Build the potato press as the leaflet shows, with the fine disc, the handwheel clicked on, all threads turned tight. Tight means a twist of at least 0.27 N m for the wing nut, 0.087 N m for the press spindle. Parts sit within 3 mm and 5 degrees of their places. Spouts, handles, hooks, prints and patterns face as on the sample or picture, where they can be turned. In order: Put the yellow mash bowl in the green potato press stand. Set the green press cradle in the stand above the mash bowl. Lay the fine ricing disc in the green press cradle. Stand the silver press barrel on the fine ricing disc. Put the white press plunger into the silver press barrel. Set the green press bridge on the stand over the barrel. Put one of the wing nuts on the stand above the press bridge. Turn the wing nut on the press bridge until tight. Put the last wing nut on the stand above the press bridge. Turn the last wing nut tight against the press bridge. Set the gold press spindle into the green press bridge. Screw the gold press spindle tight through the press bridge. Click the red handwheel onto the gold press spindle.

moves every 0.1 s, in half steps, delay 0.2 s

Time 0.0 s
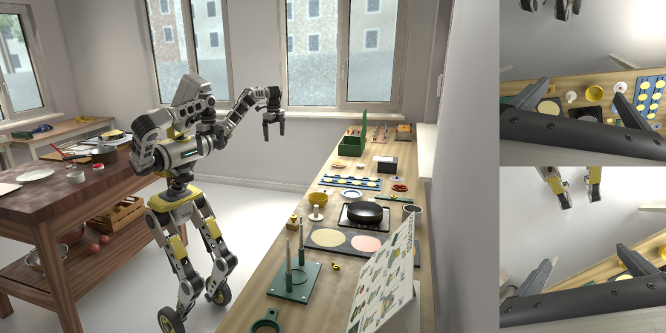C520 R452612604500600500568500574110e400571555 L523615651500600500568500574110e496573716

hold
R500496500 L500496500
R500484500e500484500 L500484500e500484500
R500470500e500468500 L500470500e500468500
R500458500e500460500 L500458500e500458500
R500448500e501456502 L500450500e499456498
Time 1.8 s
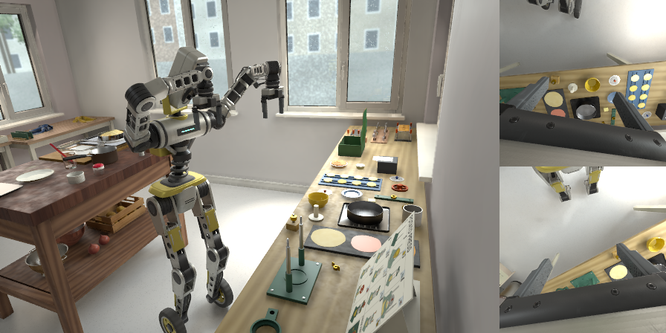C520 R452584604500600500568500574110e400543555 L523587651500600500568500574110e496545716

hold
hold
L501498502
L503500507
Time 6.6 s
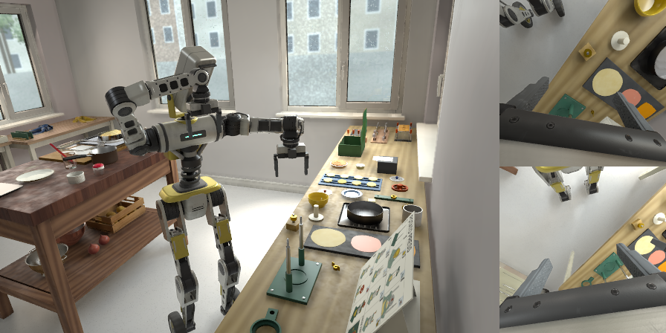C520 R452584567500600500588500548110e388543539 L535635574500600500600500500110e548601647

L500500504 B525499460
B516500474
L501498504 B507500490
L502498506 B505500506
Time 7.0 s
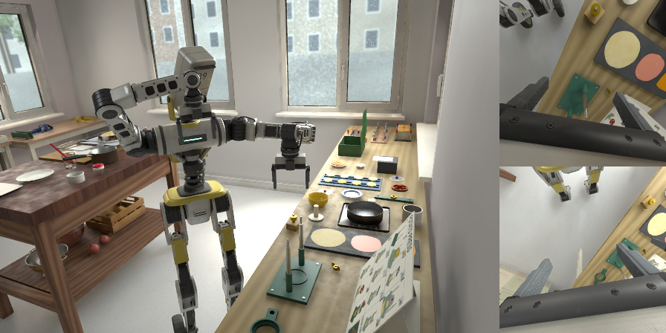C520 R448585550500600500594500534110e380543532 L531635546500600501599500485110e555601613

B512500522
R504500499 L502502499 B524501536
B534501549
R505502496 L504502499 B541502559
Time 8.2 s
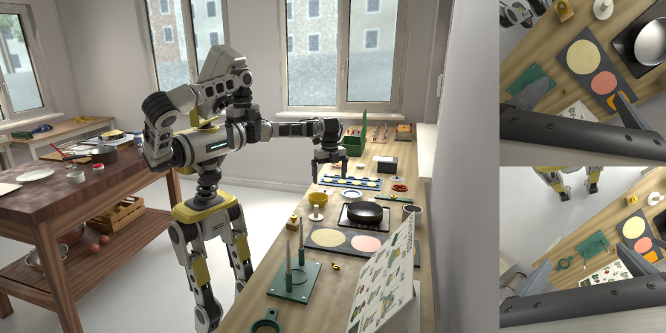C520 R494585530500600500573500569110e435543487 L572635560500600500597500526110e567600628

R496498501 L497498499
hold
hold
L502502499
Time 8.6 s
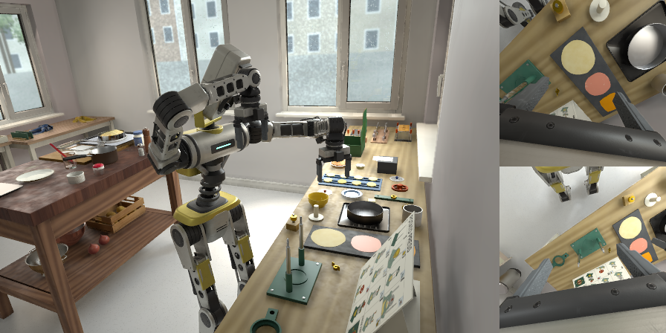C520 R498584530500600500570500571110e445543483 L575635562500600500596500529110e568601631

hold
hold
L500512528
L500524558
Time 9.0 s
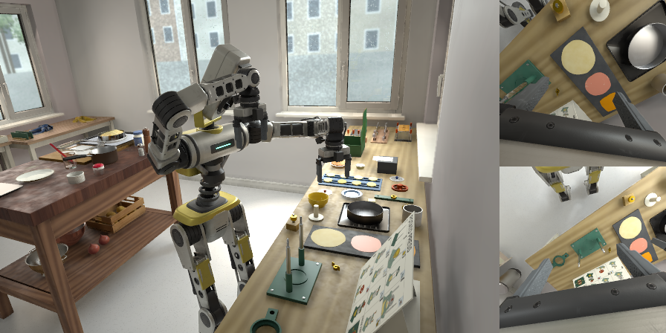C520 R498584530500600500570500571110e444543483 L575635562500600500596500529110e568601630

L500532580
L500536591
L500538597
L498540598
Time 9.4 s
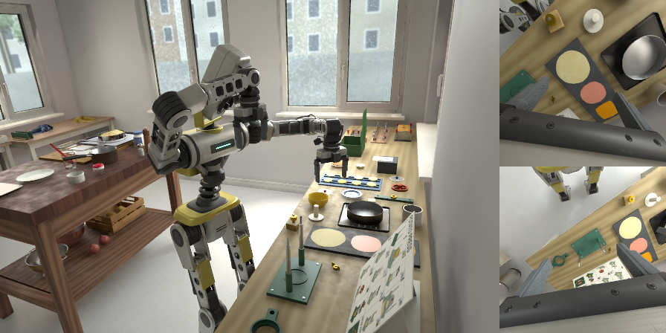C520 R498584530500600500570500571110e444543483 L575641575500600500596500529110e564600642

L498540598
L500540597
L500540597
L500542597
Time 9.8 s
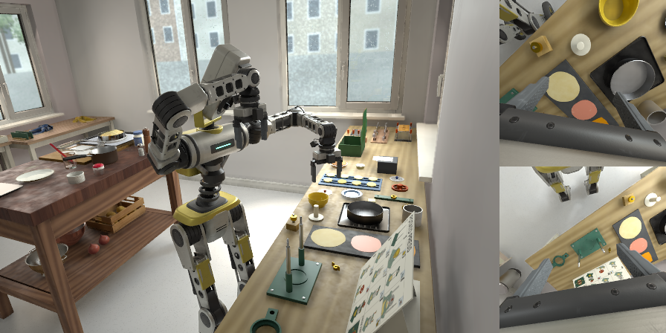C520 R498584530500600500570500571110e444543483 L575650597500600500596500529110e551592662

L501544594e438466540
L501548592
L501552588
L500558586500498500500
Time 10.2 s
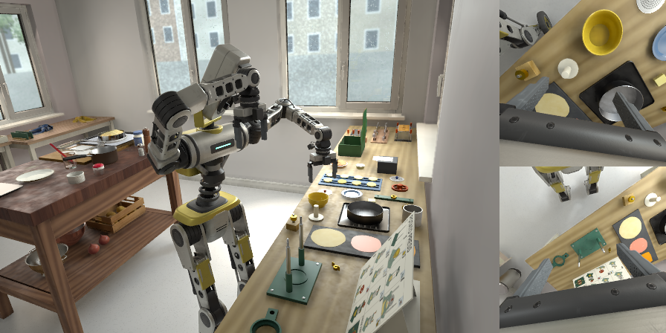C520 R498584530500600500570500571110e444543483 L575660618500600500596500529110e536583673

L500566580
L499574567
L500570543
L502560521
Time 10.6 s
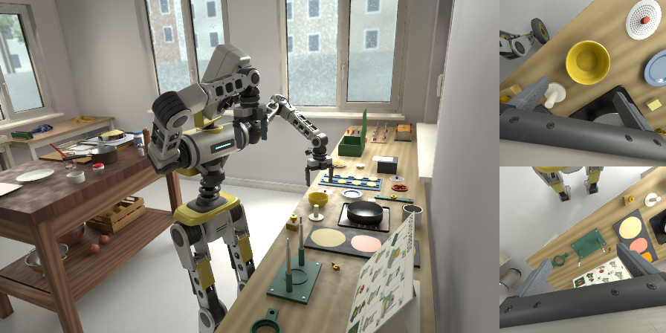C520 R498584530500600500570500571110e444543483 L575674636500600500595500530110e530578676

L501540508
L499524503
L499510498
hold
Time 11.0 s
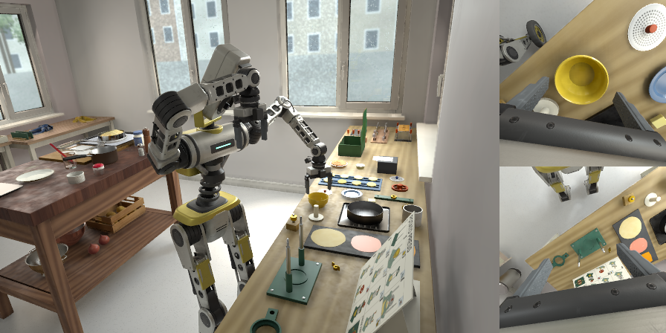C520 R498584530500600500570500571110e444543483 L575685641500600500595500530110e534581674

hold
L500500500
L500502500
L497514499
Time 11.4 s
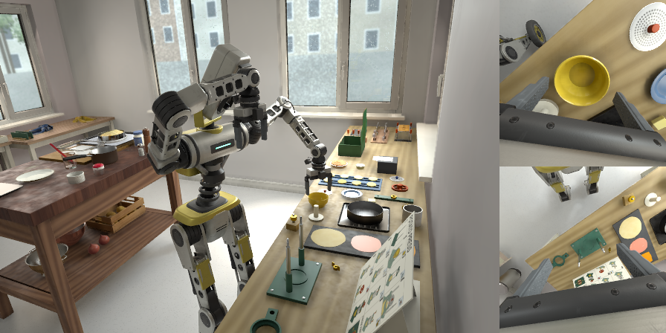C520 R498584530500600500570500571110e444543483 L575686641500600500595500530110e534581674

L497528499
L497538499
L498542501
L500532500
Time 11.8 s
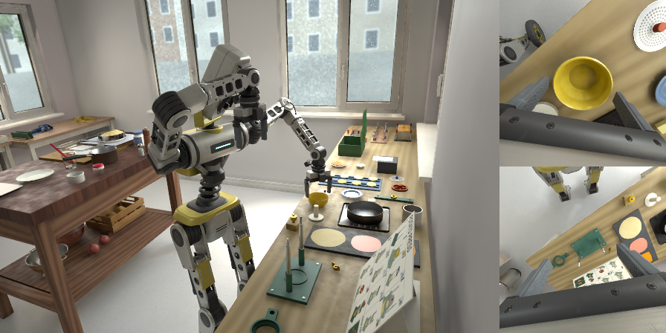C520 R498584530500600500570500571110e444543483 L575690641500600500595500530110e536582673

L502518499
L500508500
hold
hold
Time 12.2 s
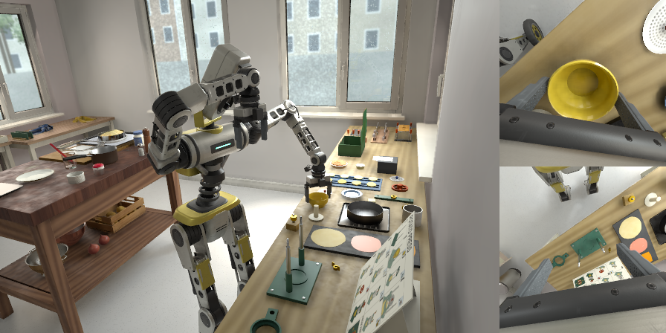C520 R498584530500600500570500571110e444543483 L575696641500600500595500530110e540585671

L500500500500500500460
L500500500500500500460
L500500500500500500460
L500500500500500500490
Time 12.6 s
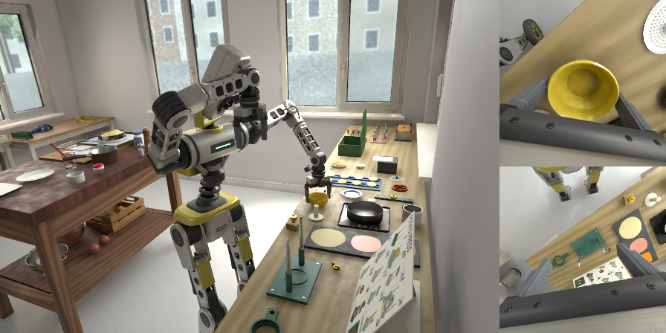C520 R498584530500600500570500571110e444543483 L575696641500600500595500530103e540586671

L500500500500500500490
L500500500500500500490
hold
hold
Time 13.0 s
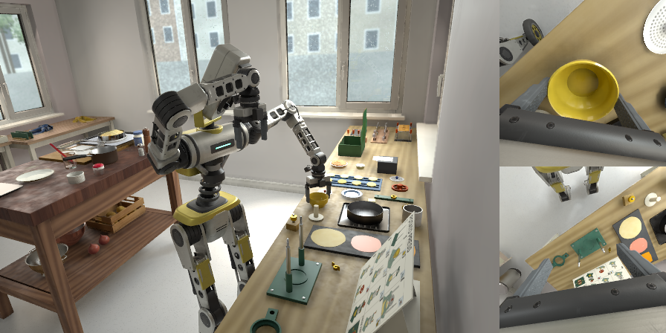C520 R498584530500600500570500571110e444543483 L575696641500600500595500530103e540586671

hold
hold
R500522478500502500500 L500482500
R502544456500504500500 L500462494e477486513
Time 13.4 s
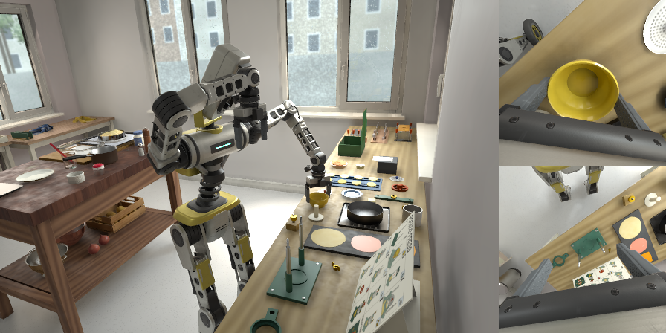C520 R498584530500600500570500571110e444543483 L575696641500600500595500530103e540586671

R501560437500506500500 L497440471e474486515
R502568430500506500500 L494428448e478486511
R503572428500506500500 L492430428500502500500e494496502
R502574426500506500500 L489440414e507512497
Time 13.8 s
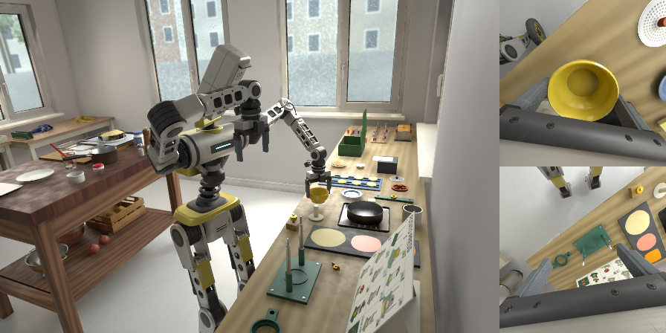C520 R498595519500600500572500569110e442548477 L574686636500600500595500530103e536583673

R502572426500508500500 L488448406e522520489
R501572426500508500500 L487452404
R501572426499506498500 L485454405500502500500
R502574426499506498500e478540477 L483456403
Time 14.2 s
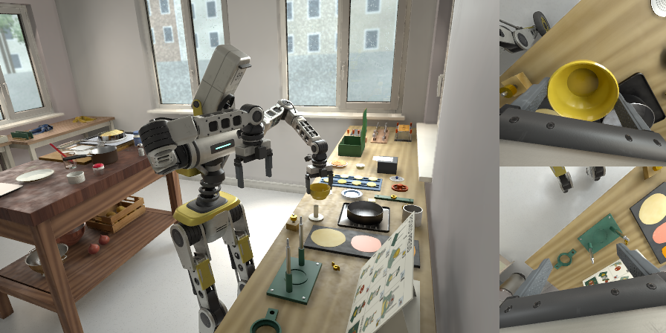C520 R498611503500600501576500565110e436558468 L572673617500600500596500529103e537585673

R502574426498508501500 L480460402
R502572426498508501500 L480462402
R502572426500506500500 L480462402500502500500
R501574426500506500500 L477462401
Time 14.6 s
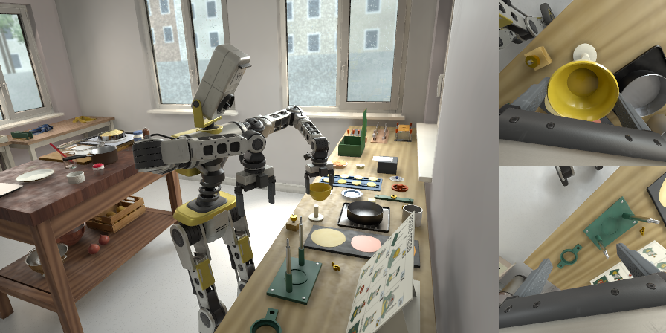C520 R499627486500600500579500561110e431568462 L568664596501600500596499529103e548591665

R501576428499508498500 L474462403
R502576430499508498500e499536492 L472464404
R502578430500506500500e502532495 L471464402498502501500e545518402
R503578432500506500500 L469464402e538508392
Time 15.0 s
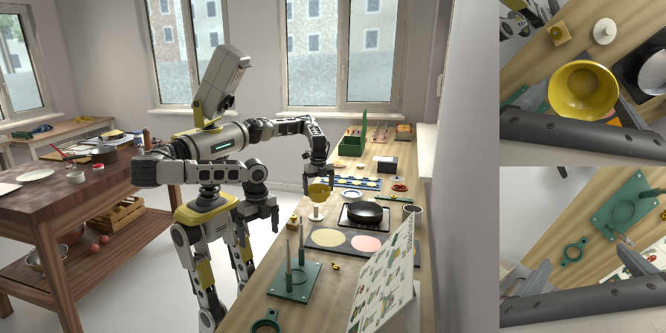C520 R499644470500600501583500556110e428578459 L562655574501600500596499528103e561600649

R502580436497506499500 L468464405
R501582439497506499500 L464464407500502500500
R502586441500506500500 L462464405
R502588445500506500500 L460464406
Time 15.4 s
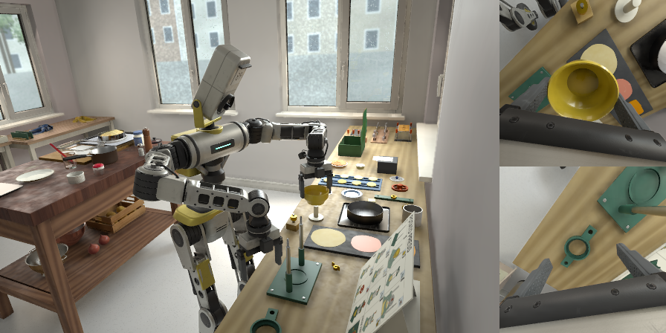C520 R499662455500600500585500553110e430586458 L555647553500600500596500527103e569603625

R502590452 L460464406e497468398
R501590461499502498500 L458466407498502501500e489458399
R501578476499502498500 L454472408
R502560488 L450482408500502500500e472472404
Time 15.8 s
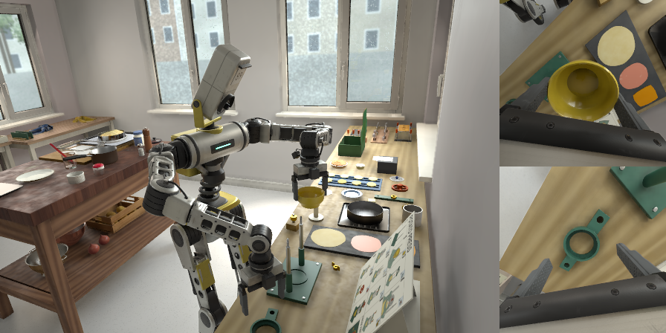C520 R500682444500600501587500550110e435597458 L546639531501600500596499526103e570600601

R503538497 L451502410e466474410
R500524500 L453526415e463492420
L459558430498502501500
R500502500 L468582446
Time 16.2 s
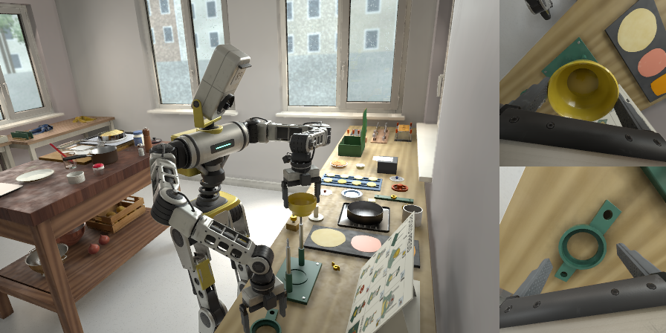C520 R500694441500600500587500549110e439605460 L535638511500600501597499525103e564594579

L479596465
L488598481
L494584491
L499562498
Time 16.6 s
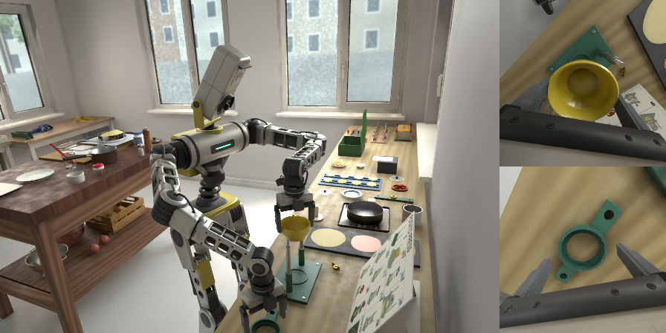C520 R500695441500600500587500549110e439606460 L529655501500600500597500524103e557601567

L500540500
L500524500
L500512500
hold
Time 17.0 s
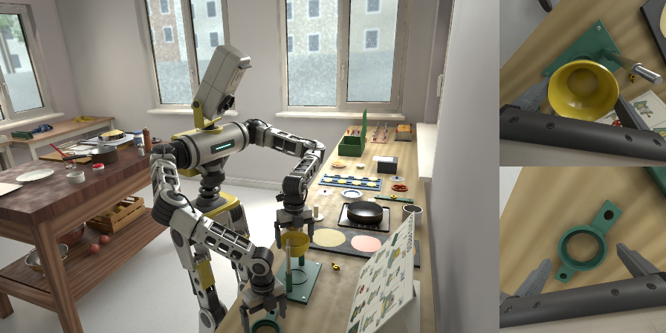C520 R500695441500600500587500549110e439606460 L529668500500600500597500524103e556608567

hold
hold
L500518500
L500538500
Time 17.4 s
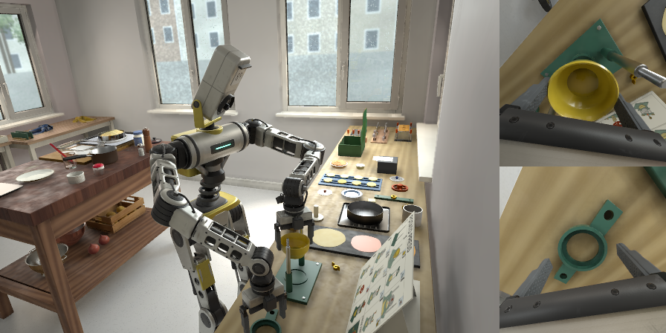C520 R500695441500600500587500549110e439606460 L529669500500600500597500524103e555609567

L500552500
L500558500
L500560500
L500556500
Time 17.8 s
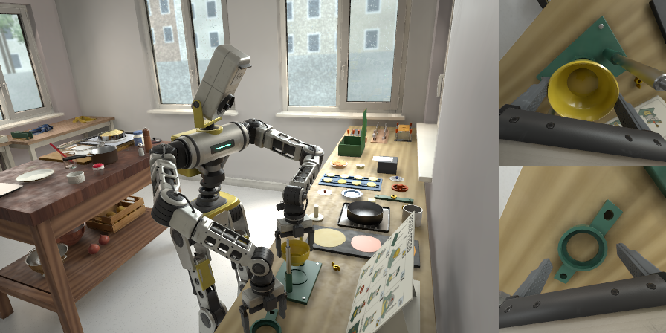C520 R500695441500600500587500549110e439606460 L529678500500600500597500524103e554613567

L502542499
L500528500
L498520501
L500516500
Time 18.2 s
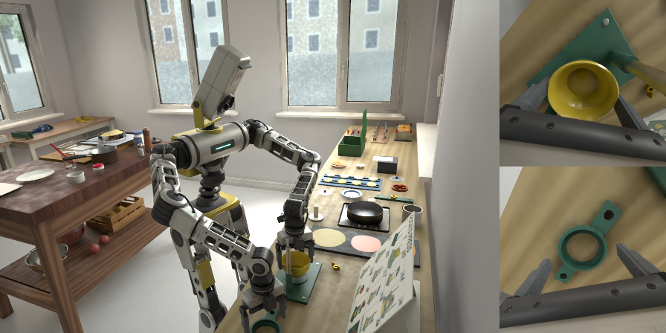C520 R500695441500600500587500549110e439606460 L529689500500600500597500524103e552619567

L501512497
L500510500
L500510500
L500508500
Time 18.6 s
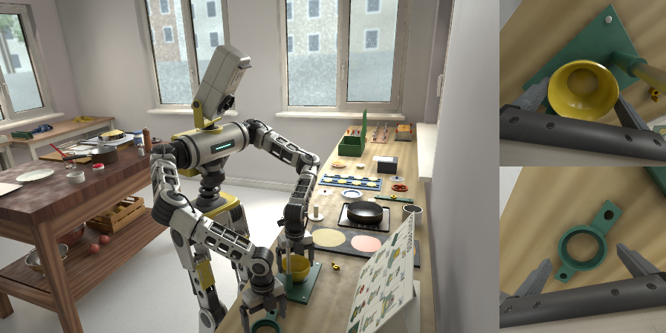C520 R500695441500600500587500549110e439606460 L529692500500600500597500524103e551621567

L500504500
hold
hold
L500502500500500500510
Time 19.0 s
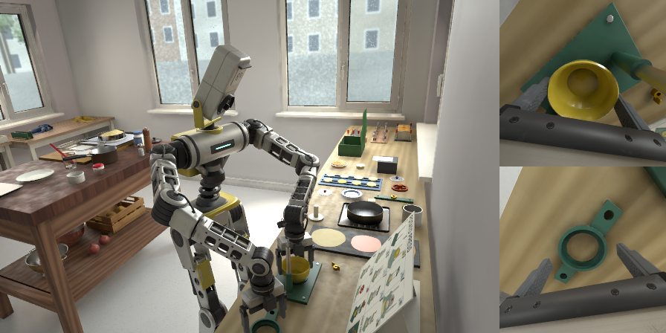C520 R500695441500600500587500549110e439606460 L529693500500600500597500524103e550622567

hold
L500500500
hold
hold
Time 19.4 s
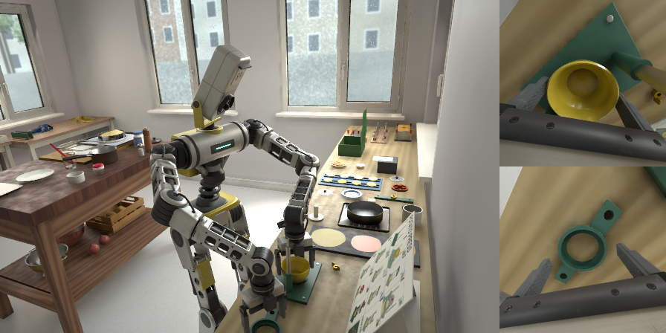C520 R500695441500600500587500549110e439606460 L529694500500600500597500524110e550622567

hold
R500512500
R500524500
R500532500
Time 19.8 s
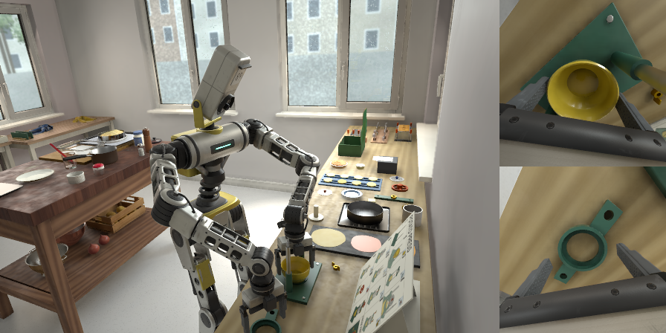C520 R500695441500600500587500549110e439606460 L529694500500600500597500524110e550622567

R502530499
R502524499
R500514500
R501508502
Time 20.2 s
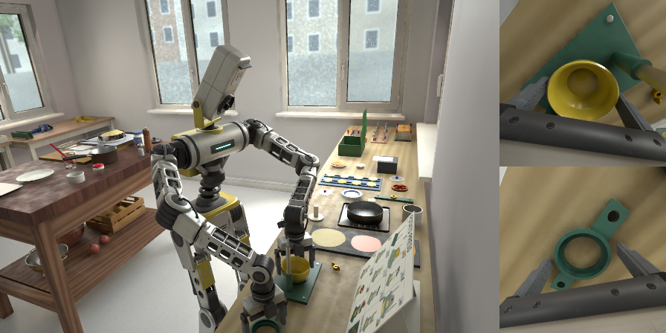C520 R500702441500600500587500549110e441610462 L529693500500600500597500524110e550622567

R500502500
hold
hold
R500500500500502500460
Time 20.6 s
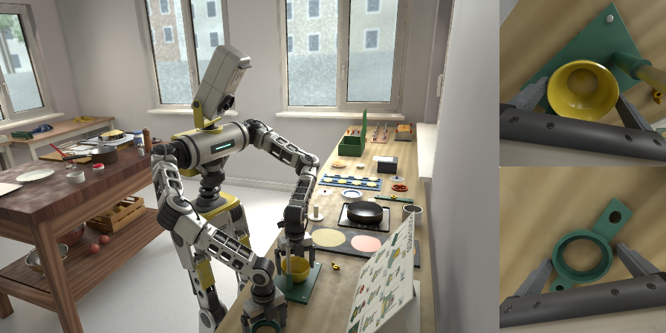C520 R500703441500600500587500549110e441611462 L529693500500600500597500524110e550622567

R500500500500502500460
R500500500500500500460
R500500500500500500490
R500500500500500500490
